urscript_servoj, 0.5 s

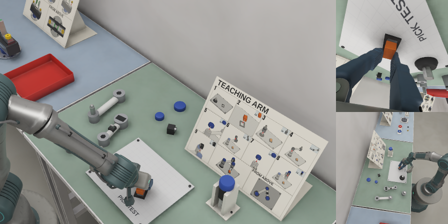R joints 44 8 130 45 42 -108, 410 -201 49, 43 25 -87, -50 87 0, 22. Torso joints 17. Base. Camera -37 -832 1134, 48 53 -70, 74 -67 0
servoj([0.7661, 0.1464, 2.2683, 0.7910, 0.7340, -1.8889])
rq_move(192)
set_torso([0.017])
set_base([0.000, 0.000, 0.0000])

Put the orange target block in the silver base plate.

servoj([0.7655, 0.1627, 2.2768, 0.8120, 0.7135, -1.9074])
rq_move(255)
